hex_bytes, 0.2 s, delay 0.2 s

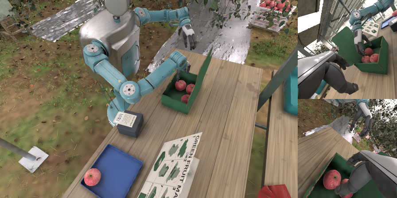R 164 676 724, 1 100 1, 61 -1 79, 75, tips 15 2 124, 22 92 125, 4 91 125. L 230 607 923, 11 94 -31, -33 33 88, 59, tips 15 -10 124, 22 -84 125, 4 -84 125. Base. Camera 810, -5 78 63, 100 6 0

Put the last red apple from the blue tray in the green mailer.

7EB5CA7A981B7F79870AA8007F18007F381080080081180080080080080080080060F800800800800800800800800800800800800
